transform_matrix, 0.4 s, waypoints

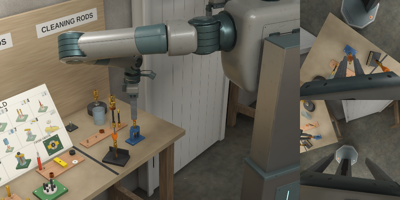R 362 -28 456, 0 0 -100, 0 -100 0, 128. L 398 374 134, 0 0 -100, -92 39 0, 23. Base. Camera -1003 885 1032, 81 -34 -48, -40 -92 -2
right matrix: 1.000 0.000 -0.002 0.362 0.000 -1.000 -0.002 -0.028 -0.002 0.002 -1.000 0.456; gripper: 0.128
left matrix: -0.389 -0.921 0.001 0.398 -0.921 0.389 0.001 0.374 -0.002 0.000 -1.000 0.134; gripper: 0.023
base: 0.000 0.000 0.000

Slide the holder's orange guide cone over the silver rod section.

right matrix: 1.000 0.000 -0.001 0.362 0.000 -1.000 -0.001 -0.028 -0.001 0.001 -1.000 0.456
left matrix: -0.388 -0.921 0.003 0.398 -0.921 0.388 0.003 0.374 -0.003 -0.001 -1.000 0.134; gripper: 0.036
